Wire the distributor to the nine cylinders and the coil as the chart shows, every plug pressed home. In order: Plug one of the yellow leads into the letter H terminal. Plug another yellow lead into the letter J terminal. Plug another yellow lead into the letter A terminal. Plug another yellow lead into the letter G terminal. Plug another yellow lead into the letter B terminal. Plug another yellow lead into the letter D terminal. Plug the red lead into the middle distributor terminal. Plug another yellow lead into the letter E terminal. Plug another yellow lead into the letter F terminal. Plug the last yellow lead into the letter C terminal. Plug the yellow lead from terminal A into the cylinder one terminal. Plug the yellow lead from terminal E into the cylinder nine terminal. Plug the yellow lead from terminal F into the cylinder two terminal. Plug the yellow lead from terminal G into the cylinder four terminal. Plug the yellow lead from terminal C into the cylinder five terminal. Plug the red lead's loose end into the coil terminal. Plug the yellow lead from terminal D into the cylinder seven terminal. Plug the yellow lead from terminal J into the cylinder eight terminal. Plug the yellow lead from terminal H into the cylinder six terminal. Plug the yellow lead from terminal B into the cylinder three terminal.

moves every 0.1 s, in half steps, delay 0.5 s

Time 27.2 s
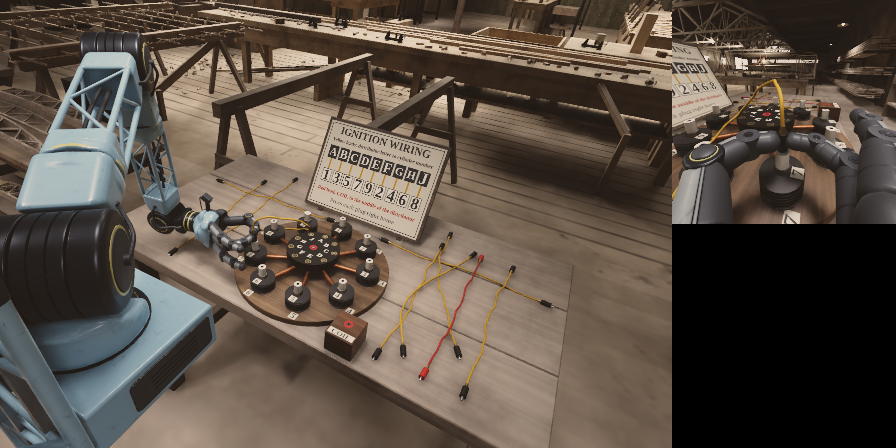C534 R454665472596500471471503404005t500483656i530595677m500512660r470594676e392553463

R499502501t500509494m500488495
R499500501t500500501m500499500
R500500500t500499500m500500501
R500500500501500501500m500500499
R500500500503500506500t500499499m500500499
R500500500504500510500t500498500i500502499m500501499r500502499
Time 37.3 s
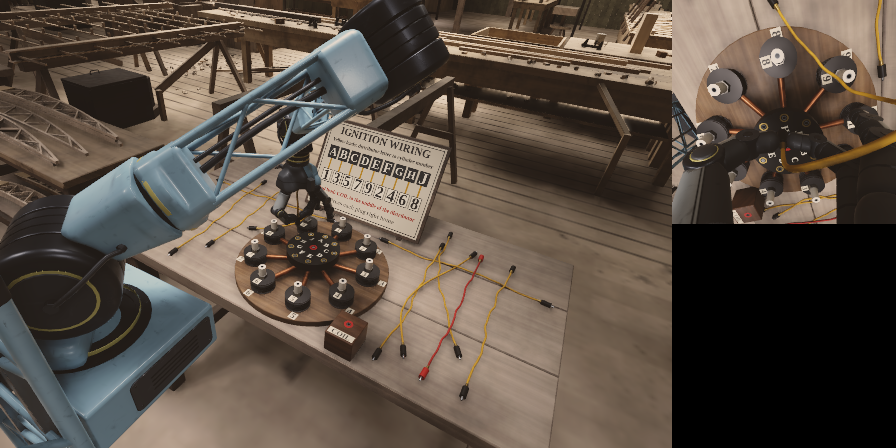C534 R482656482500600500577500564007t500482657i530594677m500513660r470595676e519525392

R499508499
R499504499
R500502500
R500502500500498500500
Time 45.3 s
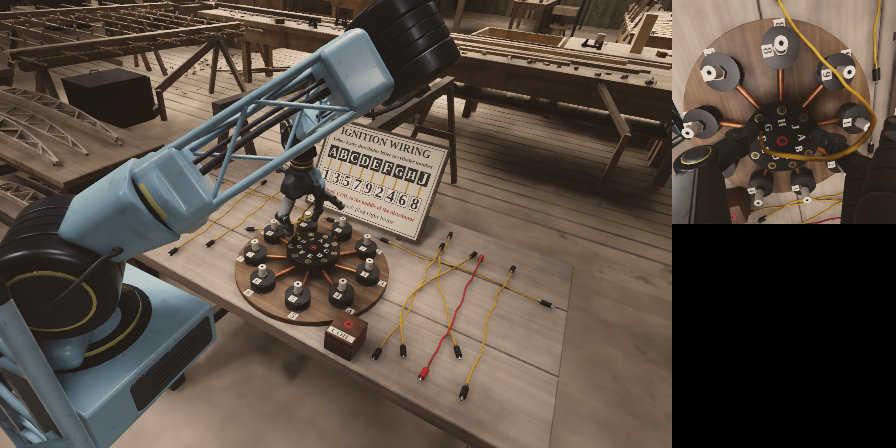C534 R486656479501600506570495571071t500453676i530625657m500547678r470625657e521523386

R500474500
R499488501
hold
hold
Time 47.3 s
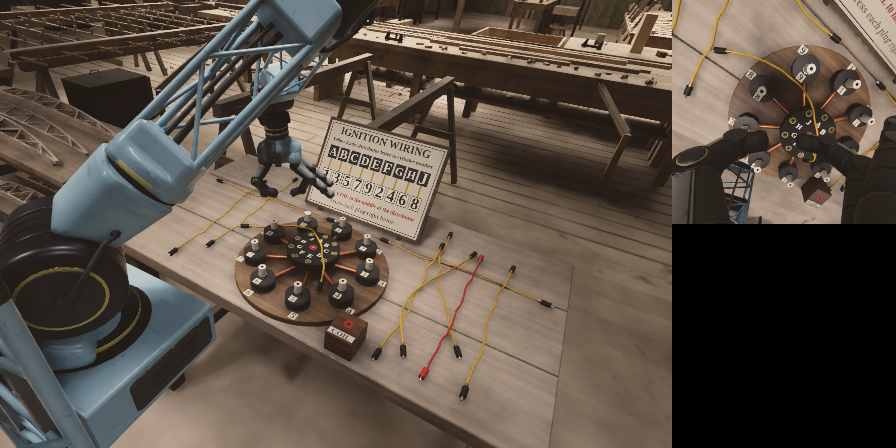C534 R472642490510599501599490498030t500470657i530625657m500524660r470625657e501506399

R445548544497566497500i500500499m500502501r500501499
R448546544497564497500t500501501i500502498
R453544540497560497500
R456540535497558500500
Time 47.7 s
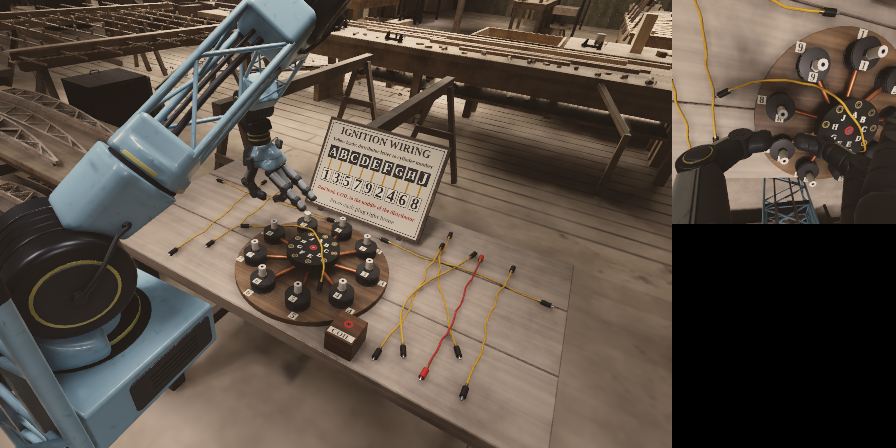C534 R460652500513599494586486451024t500474658i530625657m500521660r470624657e490512419

R464536529497552500500
R471530525497546500500
R476526521499540501500
R481522515500532500500
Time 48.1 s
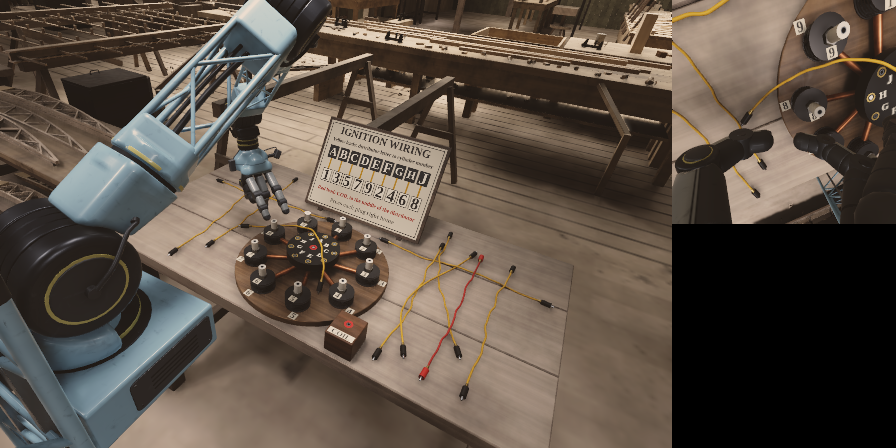C534 R448663509510598485553482417024t500475658i530624657m500522660r470625657e480521435

R490516510500520500500
R493512504500508500500
R499514501e493504504
R500514500
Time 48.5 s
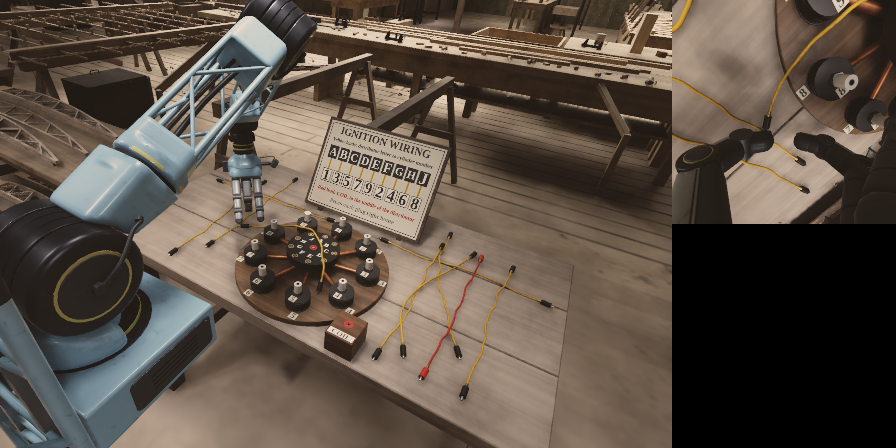C534 R441670515504598480518479404024t500475658i530625657m500522660r470625657e474530444

R500510500
R500506500
hold
hold
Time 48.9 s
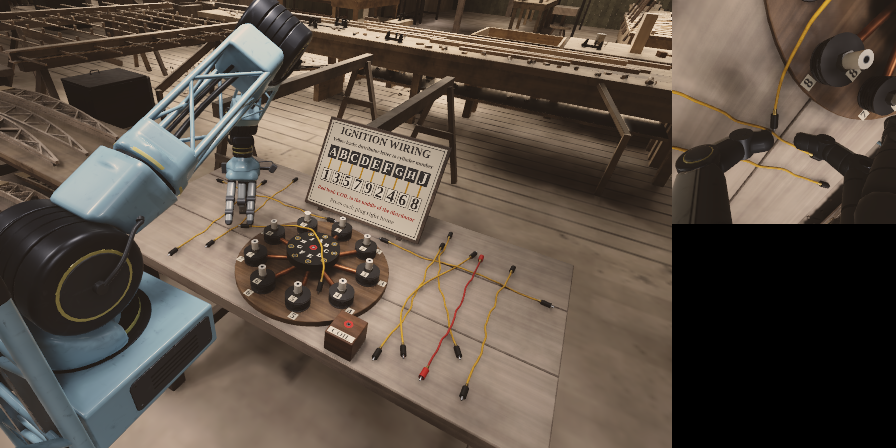C534 R438674517501598479505479402024t500475658i530625657m500522660r470625657e472534447

hold
R501516499501502501500
R500534500500504503500
R500546500500504503500
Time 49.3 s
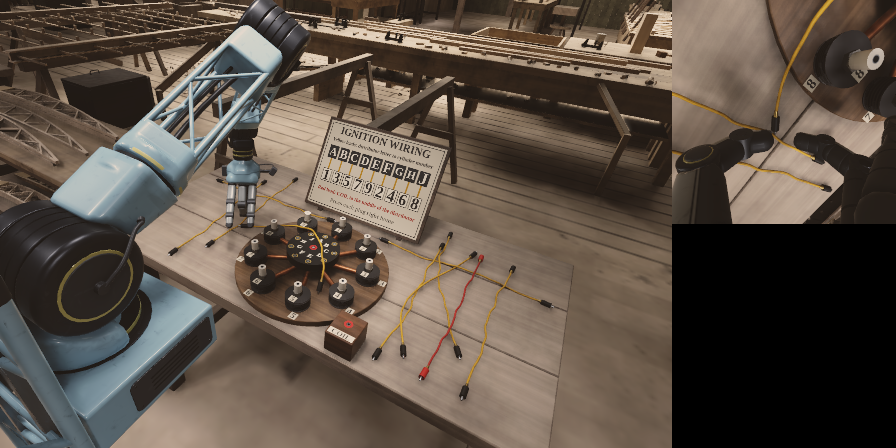C534 R439676517501598479506479402024t500475658i530625657m500522660r470625657e471535448

R500546500500504503500
R499542499
R500536500500502500500
R500526500
R500518500
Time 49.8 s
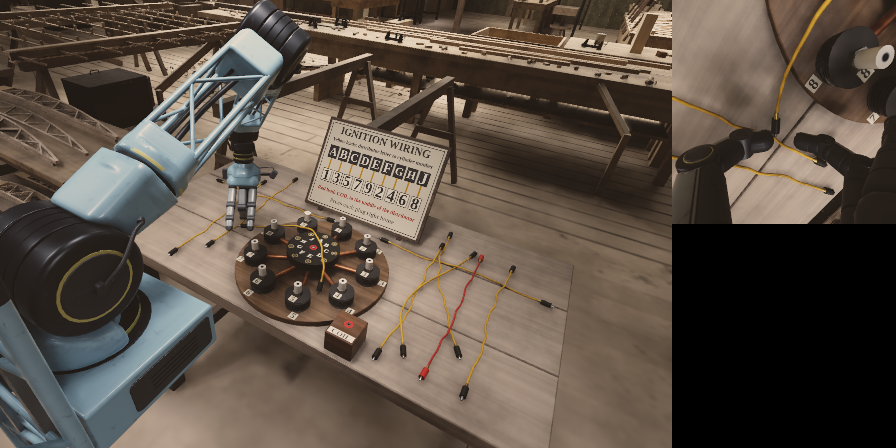C534 R439679517500598479504479402024t500475658i530625657m500522660r470625657e472538449

R500512497
hold
hold
R501510496t500498502
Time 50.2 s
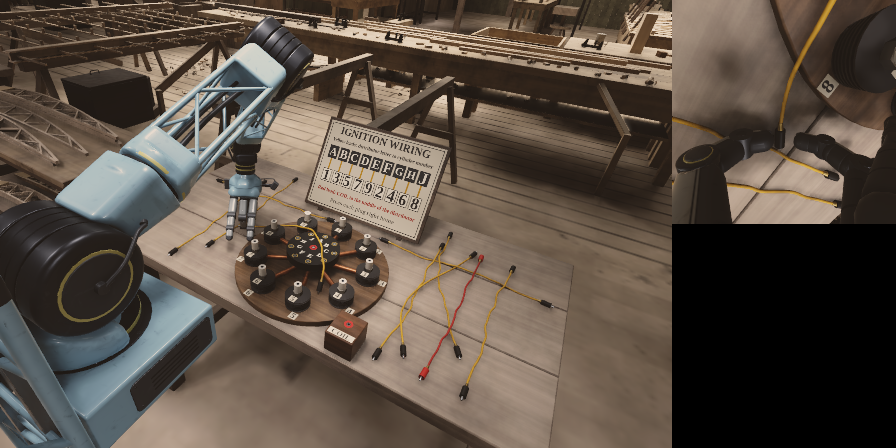C534 R438688517499598479503479402024t500475658i530625657m500522660r470625657e473544451

Rt500501502m500498500
Rt500504502m500495500
Rt500504501
Rt500504501m500495500
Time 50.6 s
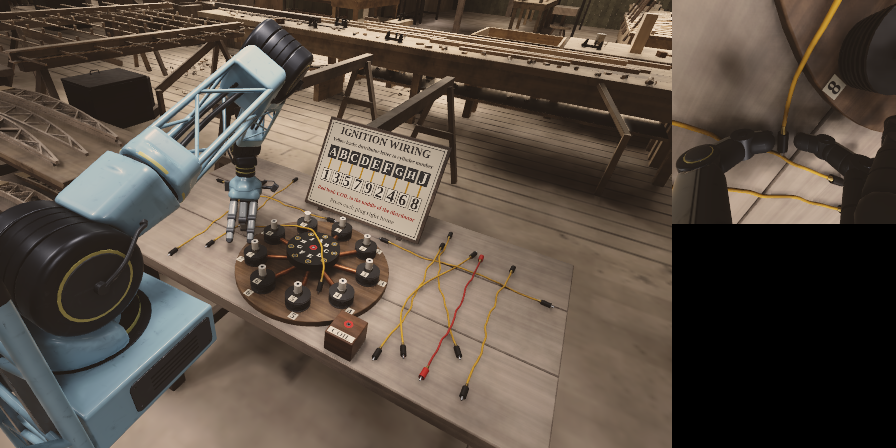C534 R438690517499598480502480402022t500477657i530625657m500522660r470625657e473545452

Rt500503501m500495500
Rt500503501m500495500
Rt500503501m500495500
Rt500504501m500495500
Rt500501499i500499501m500495497r500499501
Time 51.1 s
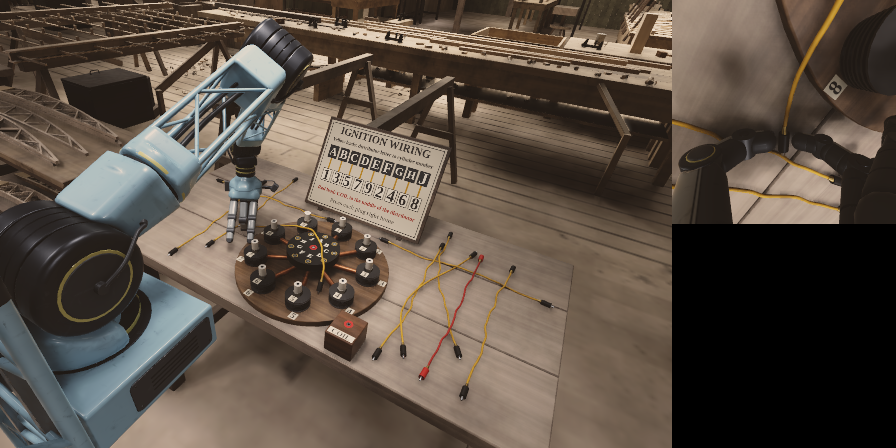C534 R438690518499598481502481402016t500479657i530625657m500519660r470625657e473545452

Rt500501499i500496503r500496503
Ri500495505r500495504
Ri500495505r500495504
R501506496i500496503r500497503
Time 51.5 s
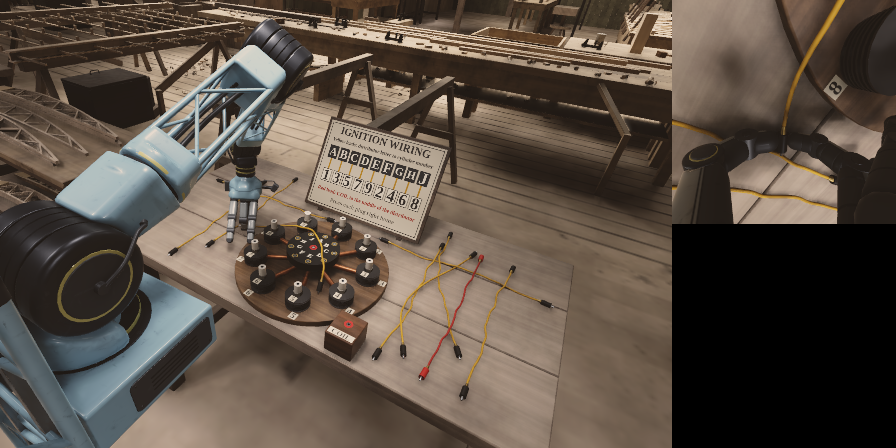C534 R438690518499598481502481402009t500481657i530625657m500514661r470625657e473545452

R501504496i500499501r500497502
R500502497
R500498497
R500490497
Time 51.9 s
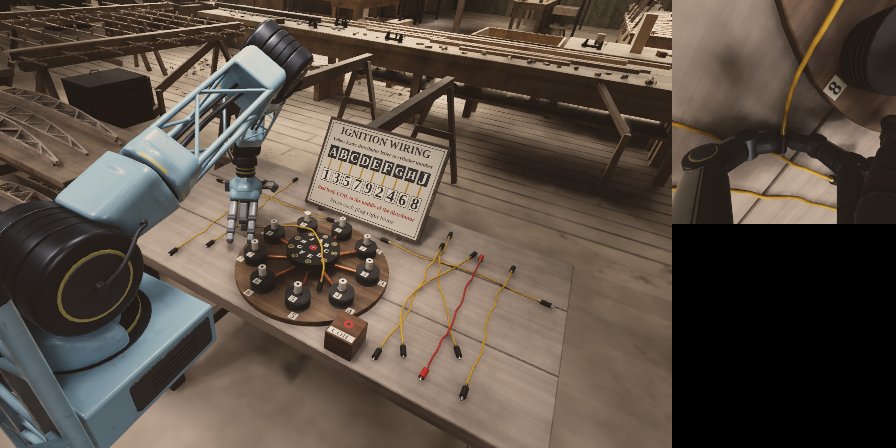C534 R438690518499598480502480402008t500482657i530622659m500513660r470622659e473545452

R501476496
R503462494t500503499m500496498r500500501
R506448489t500504499m500495498r500499501
R509440483i500499500r500498502
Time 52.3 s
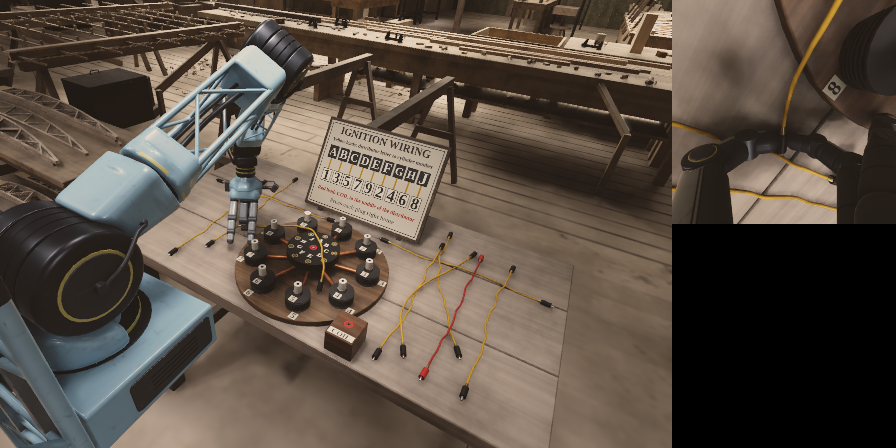C534 R438690517499598480502480402008t500481657i530618663m500513660r470617663e473545452

R515432475t500505498i500499501m500493497r500497502
R520426464t500505498m500492497r500497502e512434458
R526414452t500506497i500496503m500491496
R532406444t500507497i500498501m500490495r500498502
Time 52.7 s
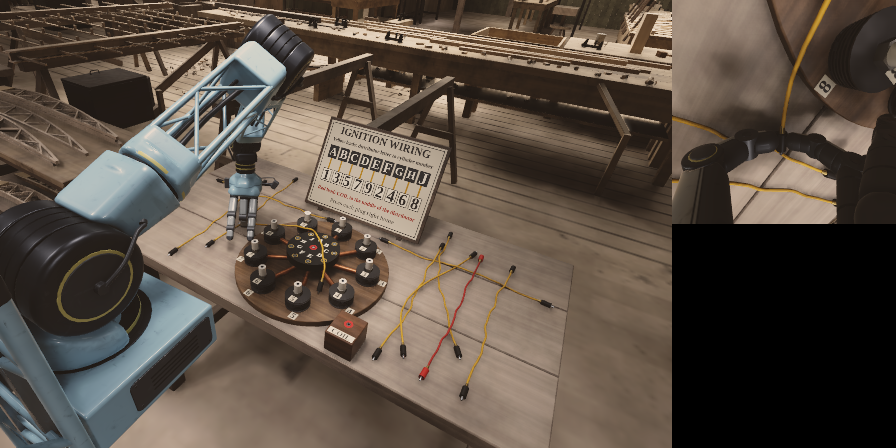C534 R439685517499598479502479402007t500481657i530620661m500512659r470618662e473542450

R535400438
R537400437t500508496i500497502m500488494r500497502
R535400436t500509495i500494504r500498501
R537400434m500487493
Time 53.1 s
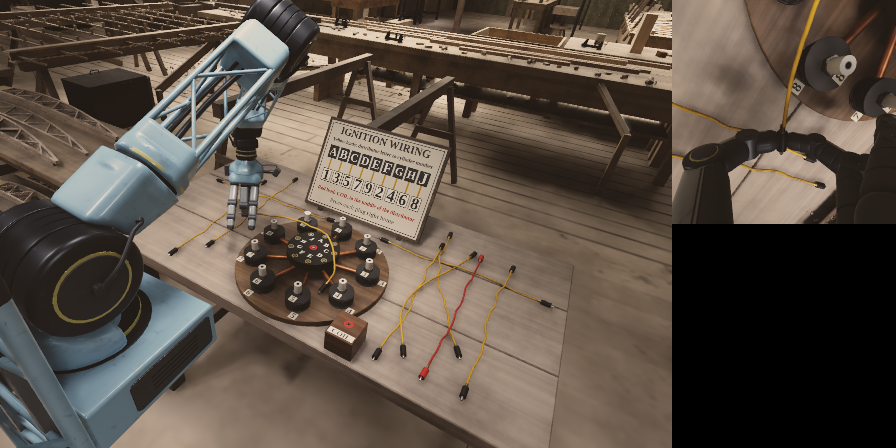C534 R442671511499598480502480402007t500482658i530619662m500512660r470615665e476530443

R538400436499498501500t500510495i500495503m500486492r500498501
R537400437
R535400438t500510494i500497502m500484491r500497502
R536398443
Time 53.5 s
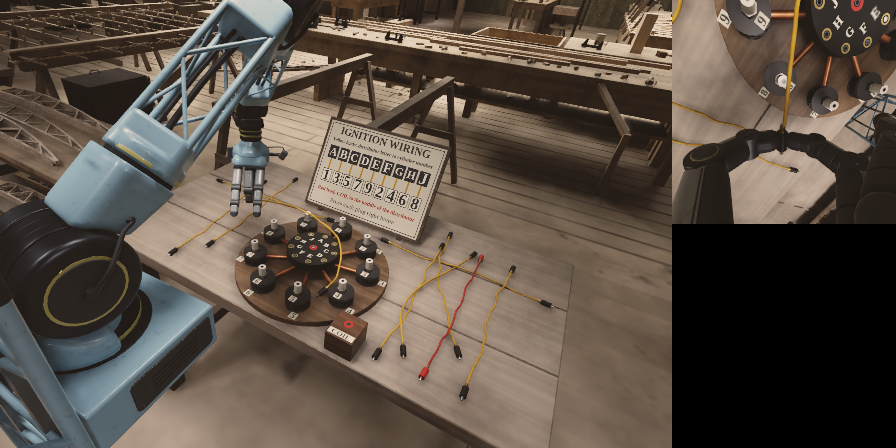C534 R449651499499598480502480402006t500482658i530616664m500512660r470613667e480511427

R536396451t500511493i500497502m500483490r500497502
R536394462500498500500e466444424
R536390471t500512493i500497502m500481489r500497502
R536386474
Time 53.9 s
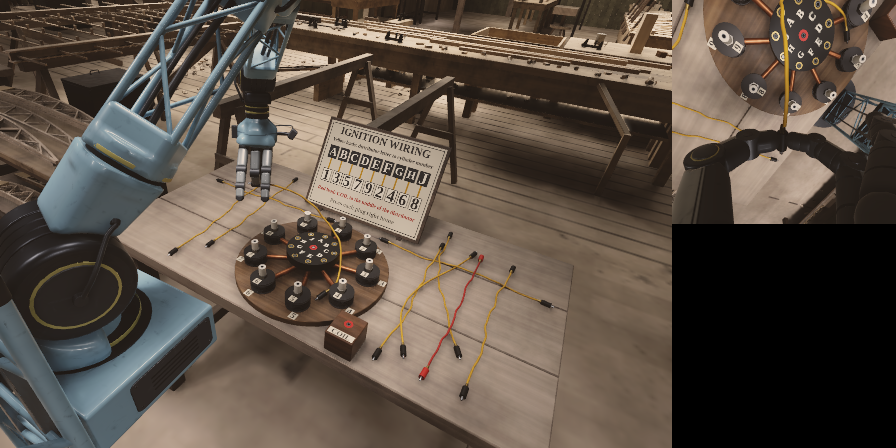C534 R456629485499598481503481402006t500483658i530610668m500512661r470610668e480494407

R537384475t500513492i500497502m500480488r500497502
R537384475500498500500
R536384477t500514491i500498501m500479486r500497501
R537384475500498500500
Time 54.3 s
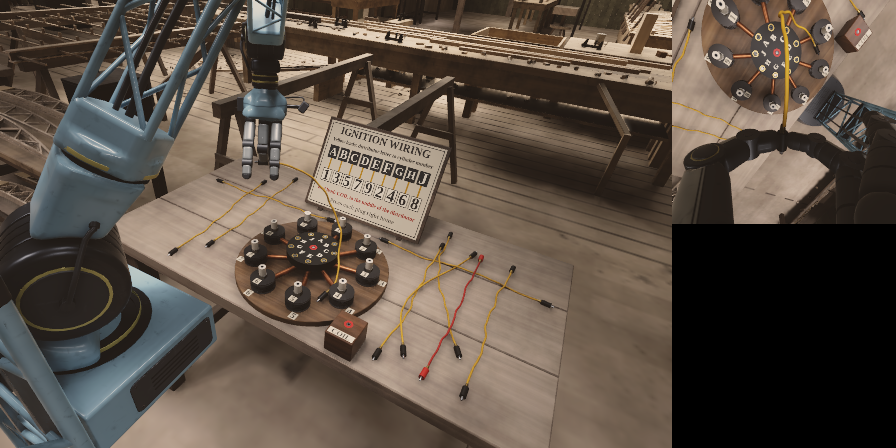C534 R464607475499598481504481402006t500483658i530607670m500512661r470607670e475481388

R539382477t500515490i500497501m500478485r500497501
R539384477500498500500
R534388481501498501500t500516490i500497501m500476484r500498501
R529398486e495496480
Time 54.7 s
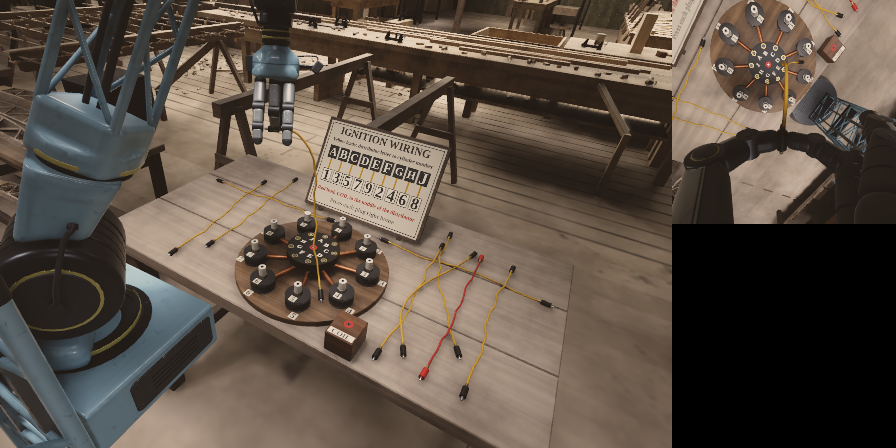C534 R472583469499598482505482402006t500483659i530604672m500512661r470605672e465472374

R515420505500498500500t500517489i500498501m500475483r500497502
R500444525
R475470555500498497500t500517488i500497502m500474482r500497502
R458492577501498496500
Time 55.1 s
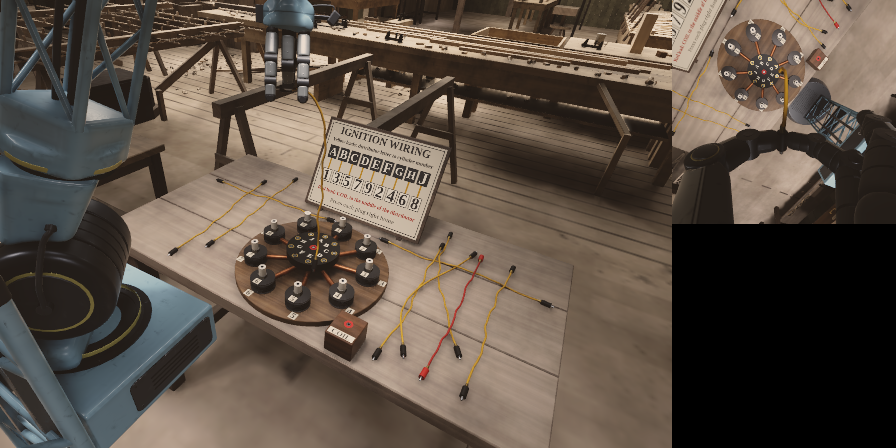C534 R479558464500599484506484402006t500483658i530601673m500512661r470601673e455466364

R449506585503496494500t500518488i500497502m500473481r500497501
R446510588504496493500
R445512587504498490500e528530573
R445512587504498490500e523534578
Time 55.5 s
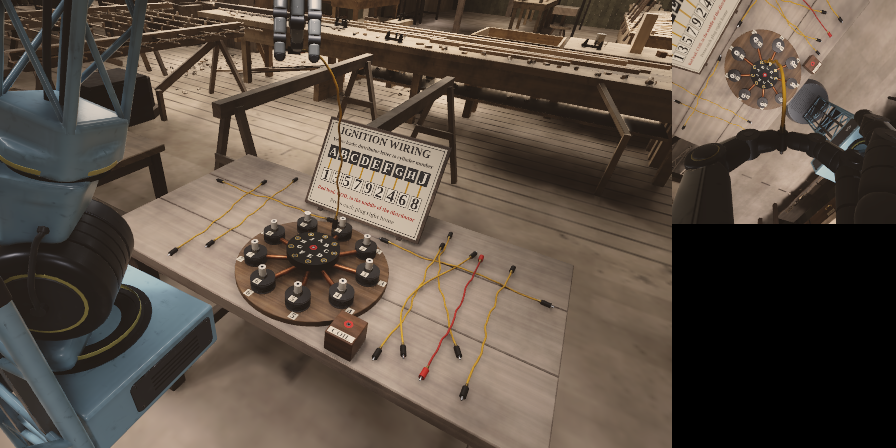C534 R483540464500599485507485401006t500483659i530599674m500512661r470599674e455466363

R448512587504498487500
R445512587504496487500
R442510587506496486500
R446512585506496483500
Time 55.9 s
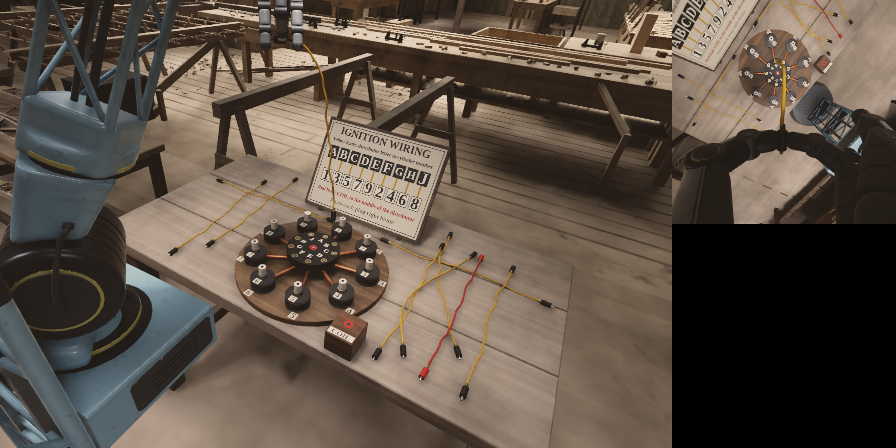C534 R474540479503599486509486401006t500483659i530596676m500512661r470596676e462471376

R448512584506496483500
R446512585506496483500
R446512585507498482500
R448512584507496479500
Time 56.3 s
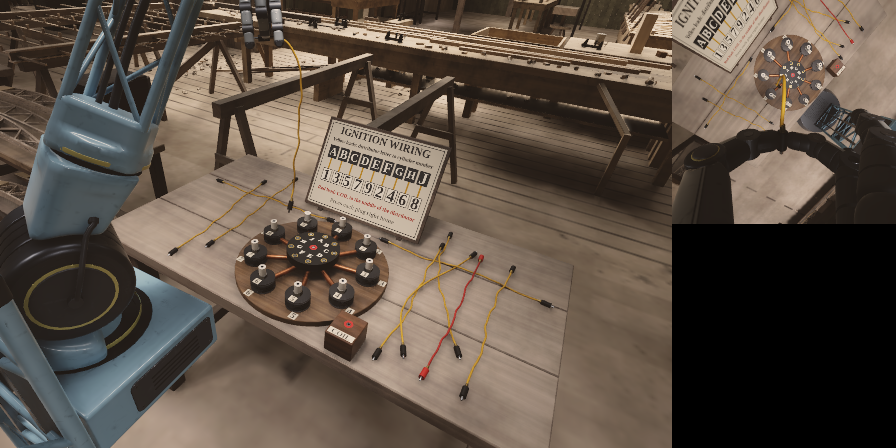C534 R461542500512598488509487401006t500483659i530596676m500512661r470595676e464478394

R448514581507496479500
R451522575506496477500
R464538557508496476500
R478554532508496476500
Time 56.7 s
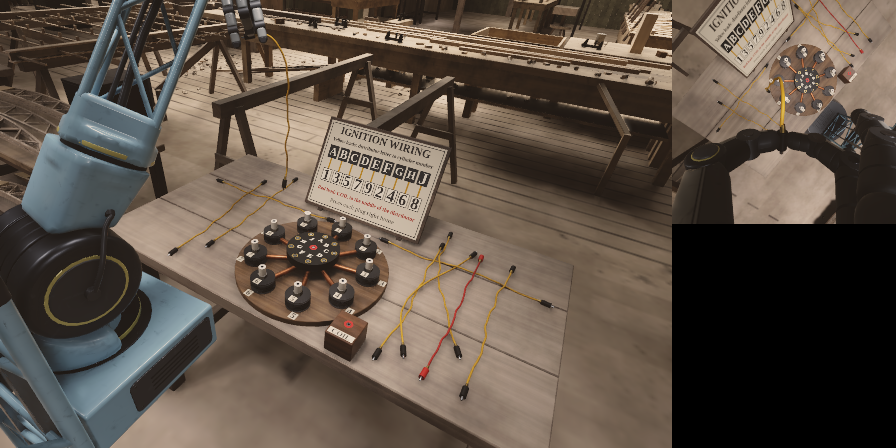C534 R450545519524597491511488401006t500483659i530596676m500512661r470595676e458486412

R494574503507498476500
R506590483506498475500
R510592476508496476500
R510580476506496480500
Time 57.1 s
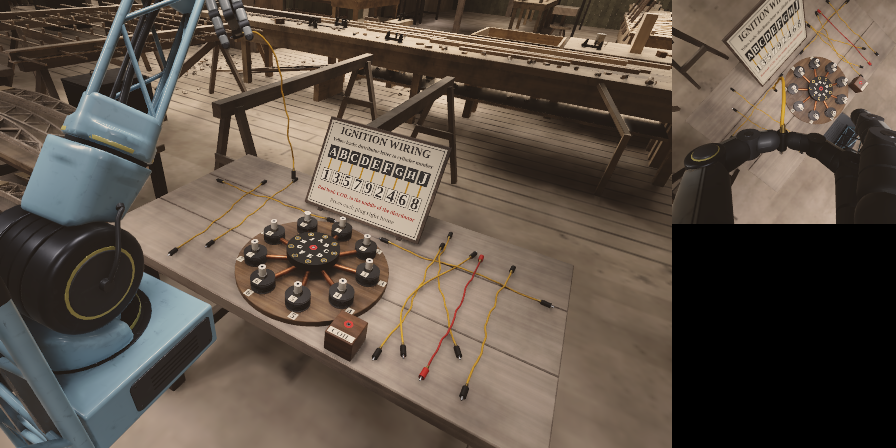C534 R439549536538592495511490401006t500483659i530596676m500512661r470595676e446496429

R507560479503498486500
R504542487502500490500t500518487i500499500r500499501
R503522494
R500506497
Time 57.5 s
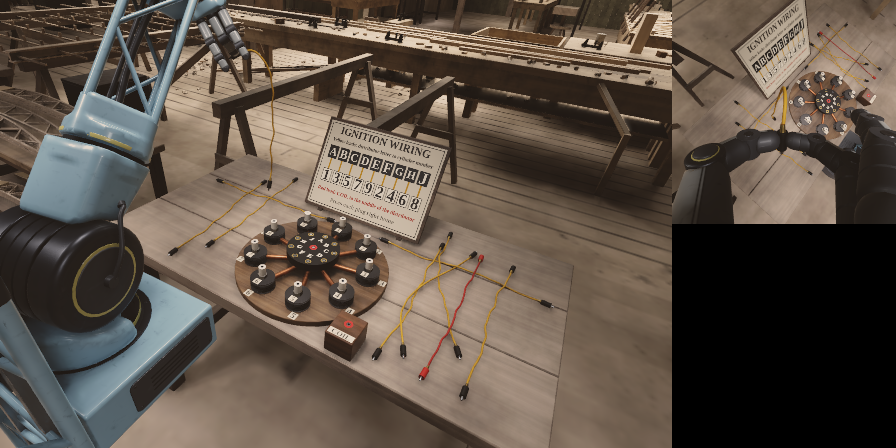C534 R437561540552586499511492401006t500483659i530596676m500512661r470595676e442497432

R500500497500500500500
hold
hold
R500498500
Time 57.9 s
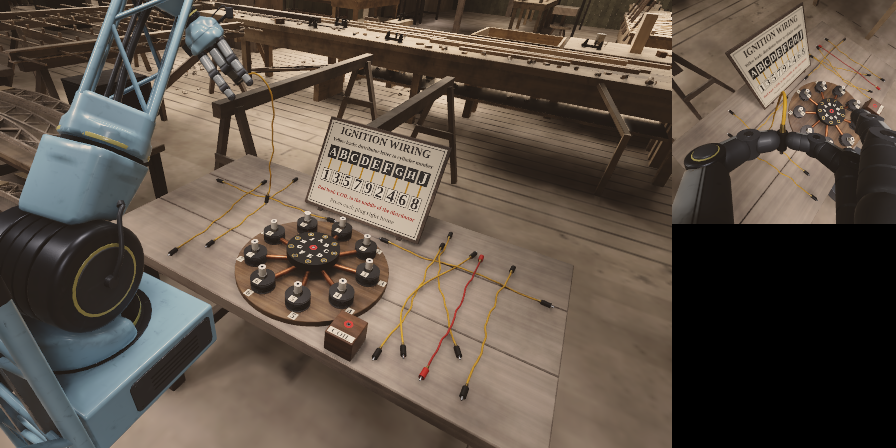C534 R439578535564577503512494401006t500483659i530595676m500512661r470595676e442496431

R501504499500500497500
R503518492500500494500
R505536485502498490500
R509550478505498485500
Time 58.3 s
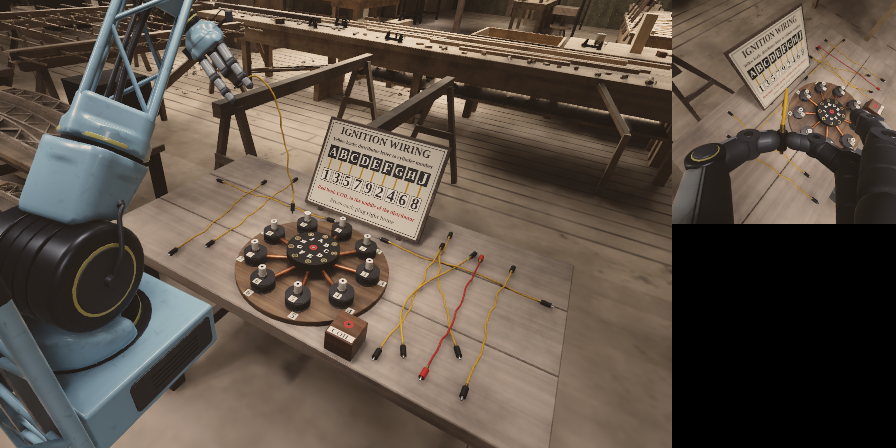C534 R439579535564577503512494401006t500483659i530595676m500512661r470595677e442496431

R510552468505500482500
R512544455505500482500
R515528438505498479500
R521508416505498476500
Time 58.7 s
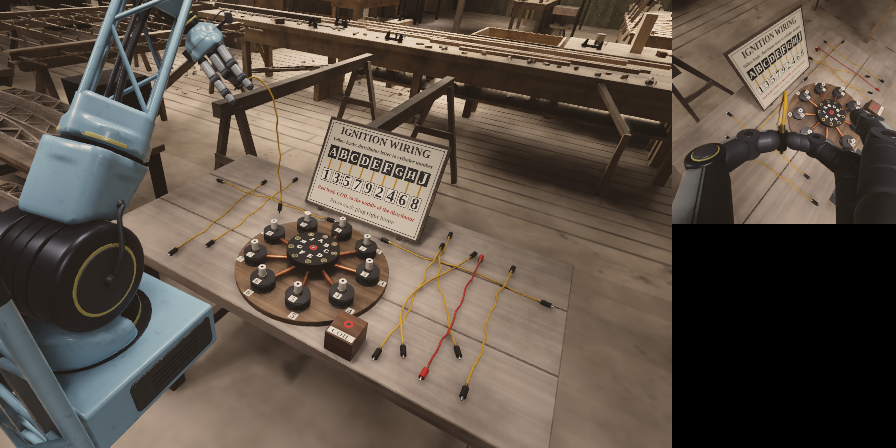C534 R439580534565576503512493401006t500483659i530595676m500512661r470594677e441496431

R524494401505500476500
R527486393503500475500
R528482387503502475500t500519486m500474482
R528480385505502473500e487460446
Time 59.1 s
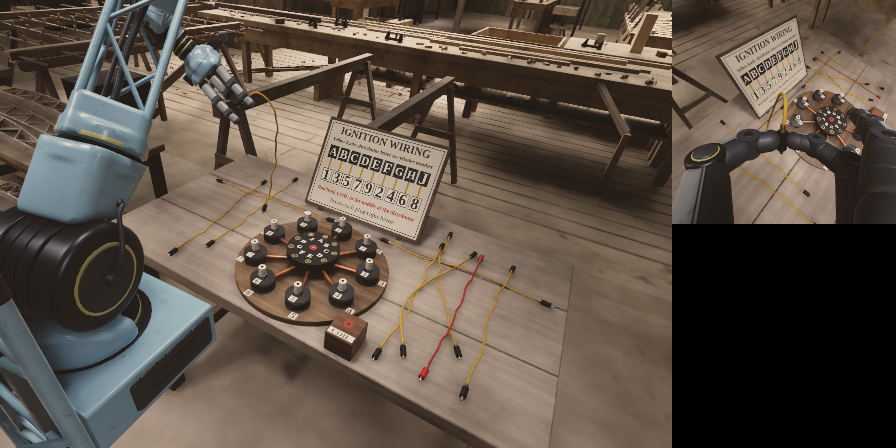C534 R441591527574567506512495401006t500483659i530595676m500512661r470594677e440495431

R528480385505502473500e488464450
R529482386503502475500
R529484386503502477500
R529490386503502477500
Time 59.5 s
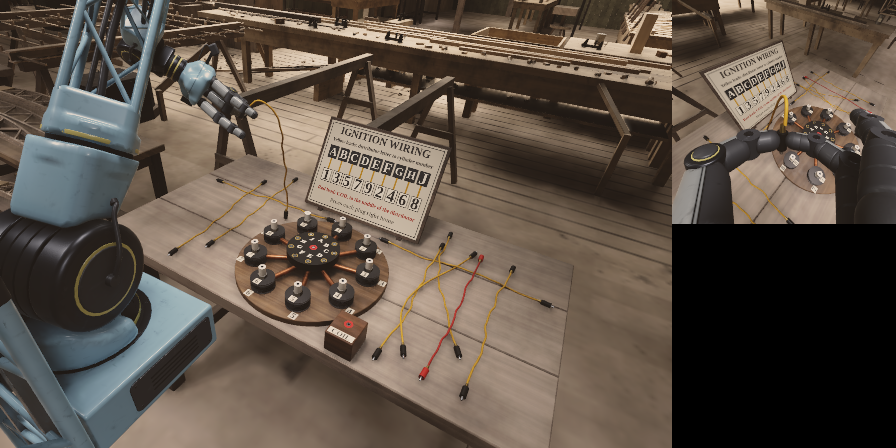C534 R447590508585552510514497401006t500483659i530595676m500512661r470594677e437486421

R529494386503504477500
R529498389503504480500
R524508399502504482500
R521524416503504483500
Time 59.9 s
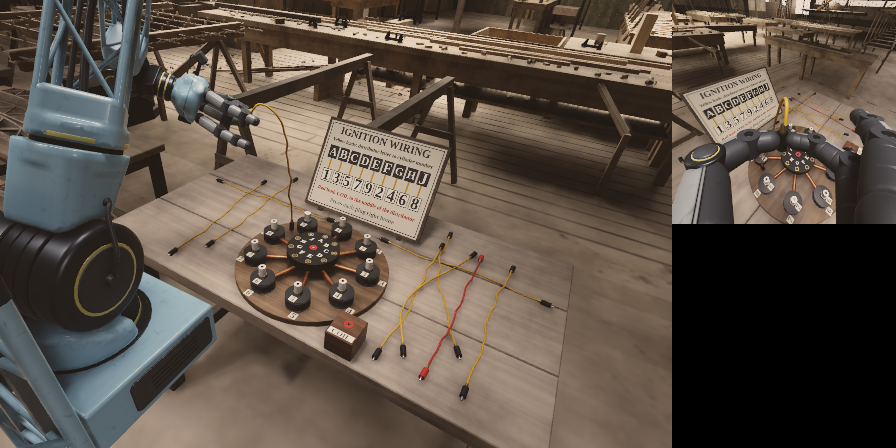C534 R453586483593535512514498401006t500483659i530595676m500512661r470594677e433478409

R515544444502502484500
R508562470500502489500e514556595
R503572486502502490500e504568608
R503578494500504492500e473572604
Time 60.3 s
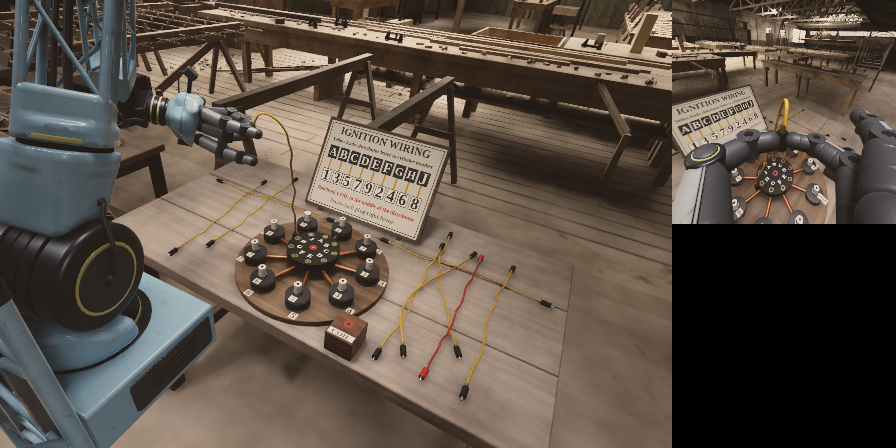C534 R459584459597520513514499401006t500483659i530595676m500512661r470594677e430473400

R499582499500502492500e442572595
R496584499502502493500e425572586
R499586499e415576576
R500588500500500497500e405578569
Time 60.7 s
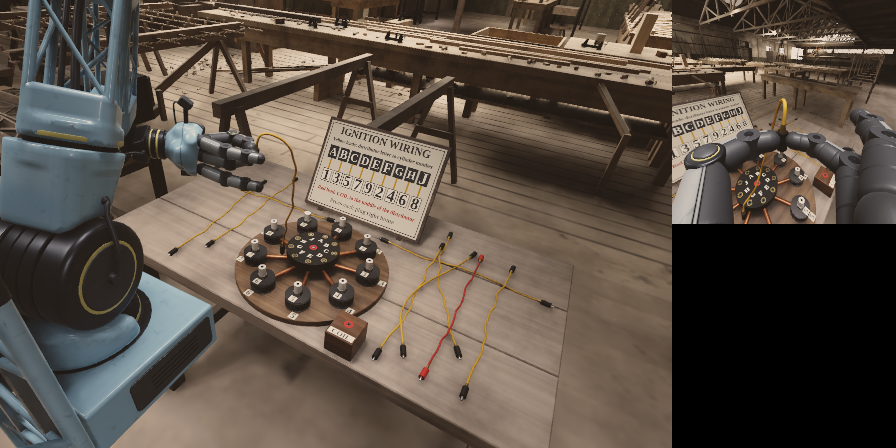C534 R462592446599509514514500401006t500483658i530595676m500512661r470594677e431479411

R499592501500500497500e398584562
R497596503e415592559
R497598500e451596559
R501594499
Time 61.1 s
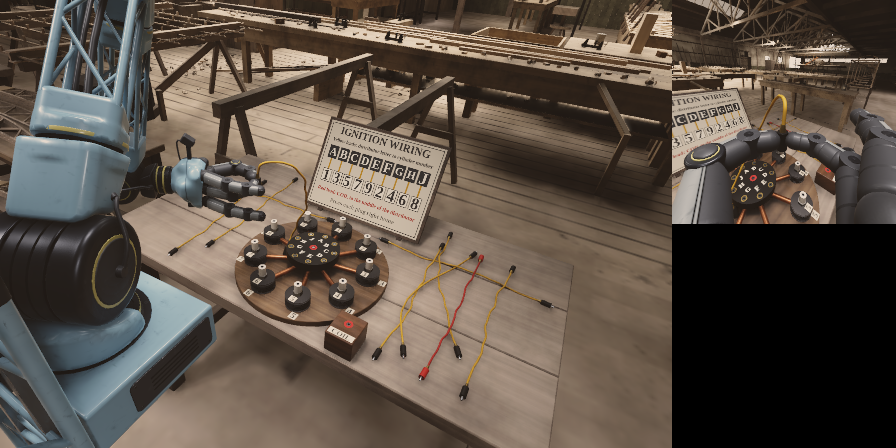C534 R462609445599502513513500401006t500483658i530595676m500512661r470594677e421495432

R501586499
R500574500
R500564500
R500554500
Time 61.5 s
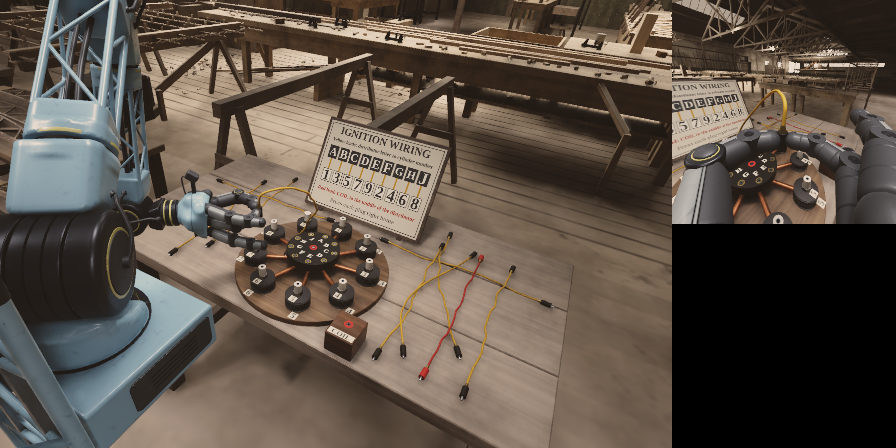C534 R462629445599499513513500401006t500483658i530595676m500512661r470594677e401514447

R500544500
R500532500
R501522499
R500514500
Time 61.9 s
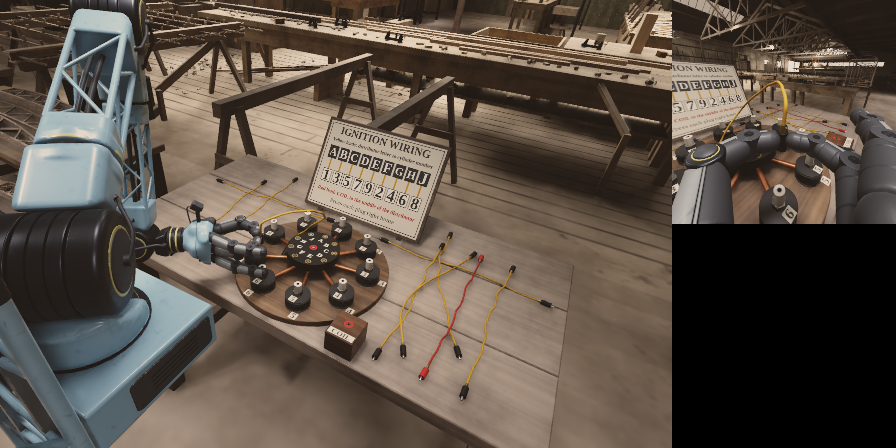C534 R462646445599499512512500401006t500483658i530595676m500512661r470594677e397534457

R500508500
R500506500
hold
hold
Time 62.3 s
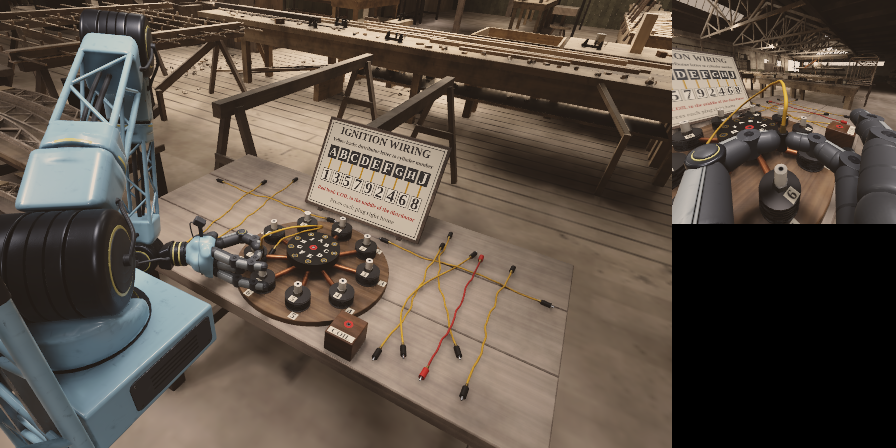C534 R462657445599500512512500401006t500483658i530595676m500512661r470594677e395544461

hold
R499510499
R499520499
R499518499
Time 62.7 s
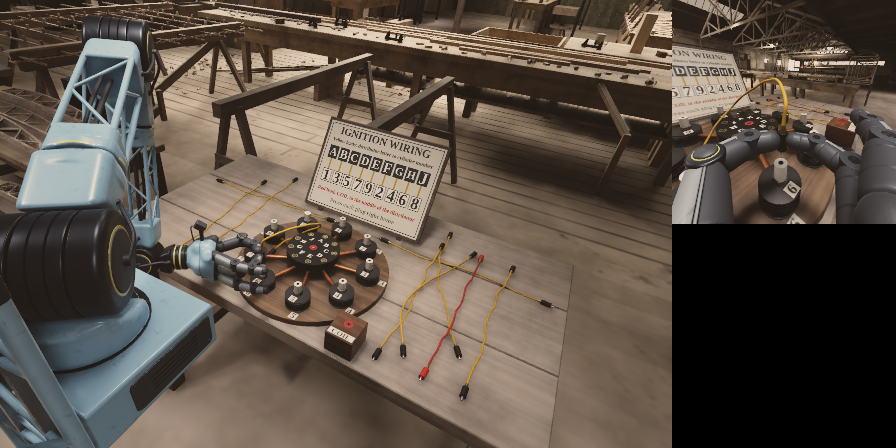C534 R462659445599500512512500401006t500483658i530595676m500512661r470594677e395546462

R500512500
R500510500
R500512500
R499514499
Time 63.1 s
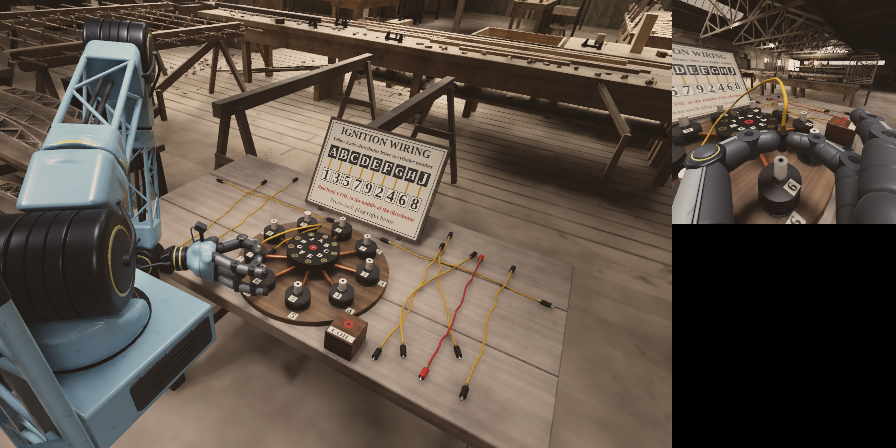C534 R462660445599500512512500401006t500483658i530595676m500512661r470594677e395547462

R499516499
R500516500
R499512499
R499510499
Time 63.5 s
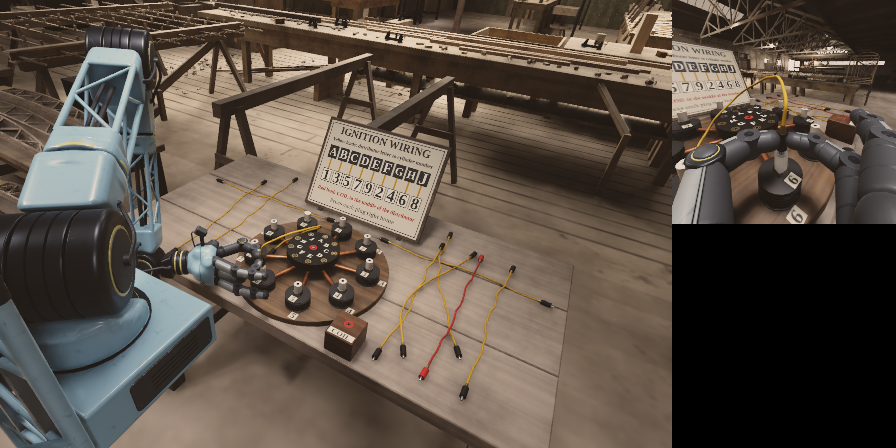C534 R462664445599500512512500401005t500483658i530595676m500512661r470594677e395551463

Rt500517489m500473480
hold
hold
R499504499t500509495m500485491
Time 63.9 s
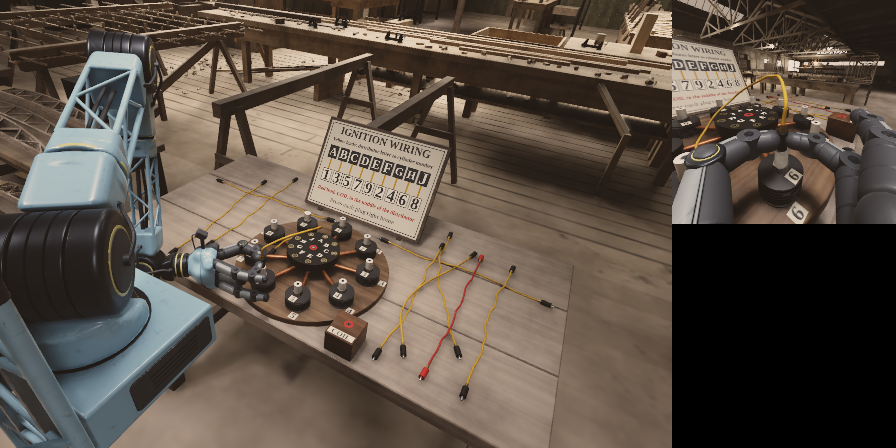C534 R462665445599499512512500401005t500483658i530595676m500512661r470594677e395553464

R499500499t500500499m500499500
Rt500499500m500501500
hold
R500500500500500506500t500499500m500502500
R501498501498500513500t500499500m500502500
R503498500498500518500t500494500i500502499m500505500r500502499
